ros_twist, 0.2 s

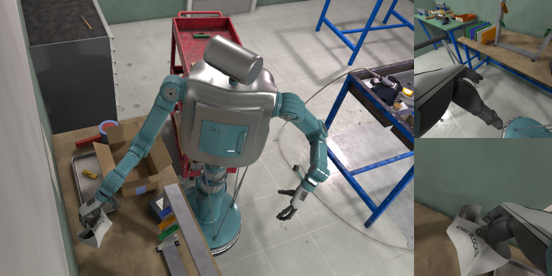R 511 -478 137, 23 9 -97, 36 -93 0, 0, tips 20 47 121, 22 60 125, 5 43 110. L 300 291 169, -17 -57 -81, -98 -1 21, 96, tips 15 12 123, 21 -106 124, 4 -106 125. Base. Camera 1226 -86 1526, -68 1 -73, -10 99 11

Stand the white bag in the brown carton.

right_twist: {linear: {x: -0.008, y: 0.006, z: 0.019}, angular: {x: 0.00, y: 0.00, z: 0.00}}
right_gripper: {position: 0.000}
right_thumb: {thumb_x: 0.000, thumb_y: 0.000, thumb_z: 0.000}
right_index: {index_x: 0.000, index_y: 0.000, index_z: 0.000}
right_middle: {middle_x: 0.000, middle_y: 0.000, middle_z: 0.000}
left_twist: {linear: {x: 0.000, y: 0.000, z: 0.000}, angular: {x: 0.00, y: 0.00, z: 0.00}}
left_gripper: {position: 0.096}
left_thumb: {thumb_x: 0.000, thumb_y: 0.000, thumb_z: 0.000}
left_index: {index_x: 0.000, index_y: 0.000, index_z: 0.000}
left_middle: {middle_x: 0.000, middle_y: 0.000, middle_z: 0.000}
cmd_vel: {linear: {x: 0.000, y: 0.000}, angular: {z: 0.00}}
